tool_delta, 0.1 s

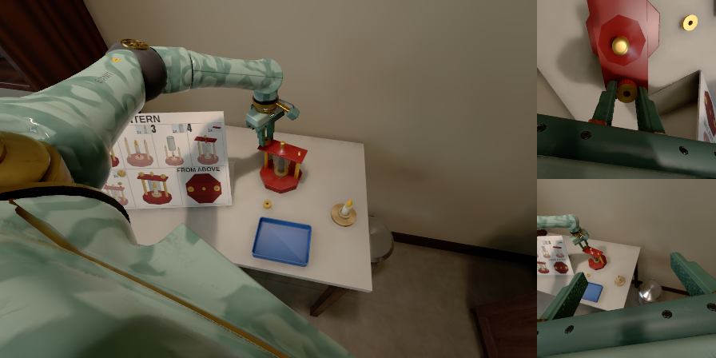R 367 40 81, -11 50 86, 97 -11 20, 110. L -8 526 548, 0 100 0, -69 0 -73, 26. Base. Head 37 53. Camera 1488, 0 80 60, 100 0 0

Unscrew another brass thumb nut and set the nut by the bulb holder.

R500500500 L500500499500500459515 B500500500
